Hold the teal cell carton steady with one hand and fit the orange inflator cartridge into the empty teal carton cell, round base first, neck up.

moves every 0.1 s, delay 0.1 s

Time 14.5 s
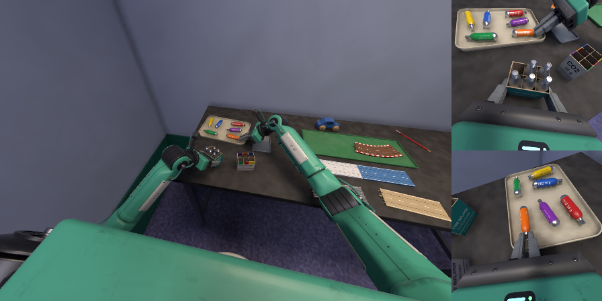C548 R518640395431567527536500593008e591619294 L485639359549568554574500432073e398645273

R500483499
R500474499495502501500
R500470499490505503500
R500469499486507503500
R500474498484508503500
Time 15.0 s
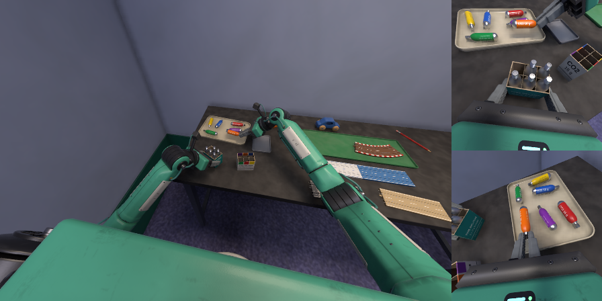C548 R518633395431568525538505592008e592615297 L485639359549568554574500432072e398645273

R500476498483509502500
R499478498483509502500
R498479497484509501500
R497481496484509501500
R496482495484509501500
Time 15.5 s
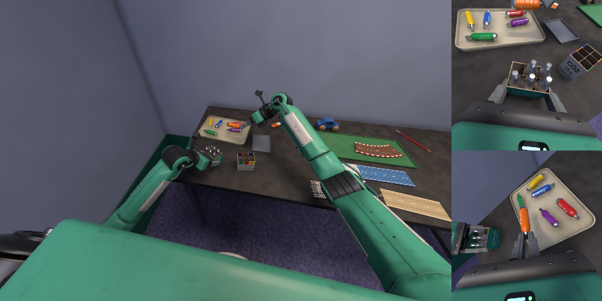C548 R517619394431571514552535578008e590607303 L485639359549568554574500432072e398645273

R495483494484509501500
R494484493484509500500e489490508
R493485493484509500500
R493486492484509499500
R493487492484510499500
